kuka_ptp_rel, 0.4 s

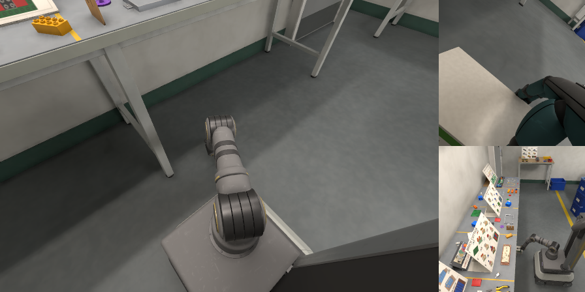R joints 31 86 2 76 80 -34 -14, 429 -303 77, 17 -3 -98, -16 -99 0, 81, tips 13 -14 102, 17 89 104, 4 84 105. Torso joints 36. Base. Head -40 55. Camera -5 112 997, 44 -37 -82, -64 -77 0

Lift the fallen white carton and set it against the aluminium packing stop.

PTP_REL {A1 0.03, A2 -0.91, A3 -0.04, A4 1.01, A5 -0.12, A6 0.03, A7 0.18}
GRIP(70.2)
SET_thumb({thumb_x -0.1, thumb_y 4.4, thumb_z 0.7})
SET_index({index_x 0.0, index_y -2.4, index_z 0.4})
SET_middle({middle_x 0.0, middle_y -3.1, middle_z 0.9})
